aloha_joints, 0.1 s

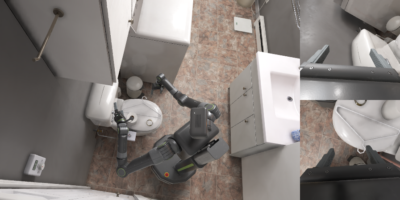R joints 42 5 59 23 -107 34, 595 -155 653, -17 23 -96, 41 90 15, 85. L joints 16 56 126 53 -50 125, 567 295 971, 87 -41 -28, -38 -19 -90, 110. Torso joints 567. Camera 44 569 2459, 27 -31 -91, -61 -78 9
[0.272, 0.974, 2.194, 0.933, -0.864, 2.178, 1.00, 0.737, 0.090, 1.034, 0.401, -1.873, 0.602, 0.77, 0.567]

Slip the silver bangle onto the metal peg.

[0.226, 0.837, 2.138, 0.975, -0.898, 2.120, 1.00, 0.686, 0.058, 1.046, 0.467, -1.864, 0.748, 0.77, 0.567]
